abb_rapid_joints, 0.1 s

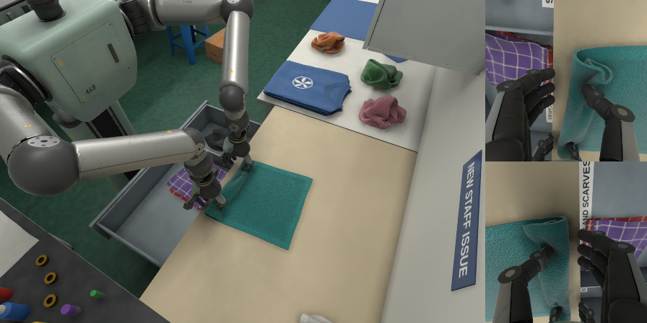R joints 100 17 -122 97 -58 7 -10, 511 -71 804, -1 3 -100, -100 1 1, 33, tips 0 -27 144, 23 24 147, 0 24 147, -23 24 147. L joints 98 21 -117 95 -65 8 -16, 513 99 810, -5 -2 -100, 100 1 -5, 38, tips 0 32 146, 23 -24 147, 0 -24 147, -23 -24 147. Torso joints 693. Base. Camera 832 -357 1592, -32 49 -81, 87 49 -4
T_ROB_R: MoveAbsJ [100.2,16.5,-121.9,96.8,-58.4,6.9,-10.2], vmax, fine, tool0;
T_ROB_R: g_MoveTo 33.2;
T_ROB_R: Set_thumb [0.0,-26.6,144.4];
T_ROB_R: Set_index [23.0,24.4,147.0];
T_ROB_R: Set_middle [0.0,24.3,146.7];
T_ROB_R: Set_ring [-23.0,24.0,146.5];
T_ROB_L: MoveAbsJ [97.7,21.1,-117.3,95.4,-64.6,7.8,-16.0], vmax, fine, tool0;
T_ROB_L: g_MoveTo 38.0;
T_ROB_L: Set_thumb [0.0,31.7,146.3];
T_ROB_L: Set_index [23.0,-24.4,146.6];
T_ROB_L: Set_middle [0.0,-24.0,146.5];
T_ROB_L: Set_ring [-23.0,-23.7,146.7];
Set_torso [692.5];
Set_base [0.0,0.0,0.0];

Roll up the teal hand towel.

T_ROB_R: MoveAbsJ [100.0,16.8,-121.8,98.0,-58.6,6.5,-9.4], vmax, fine, tool0;
T_ROB_R: g_MoveTo 30.6;
T_ROB_R: Set_thumb [0.0,-24.4,144.3];
T_ROB_R: Set_index [23.0,24.2,147.0];
T_ROB_R: Set_middle [0.0,24.1,146.8];
T_ROB_R: Set_ring [-23.0,24.1,146.6];
T_ROB_L: MoveAbsJ [97.1,21.4,-117.3,96.3,-64.8,8.1,-15.5], vmax, fine, tool0;
T_ROB_L: g_MoveTo 20.0;
T_ROB_L: Set_thumb [0.0,22.2,145.3];
T_ROB_L: Set_index [23.0,-23.6,146.3];
T_ROB_L: Set_middle [0.0,-23.8,146.4];
T_ROB_L: Set_ring [-23.0,-24.2,147.4];
Set_base [-0.1,0.0,0.0];
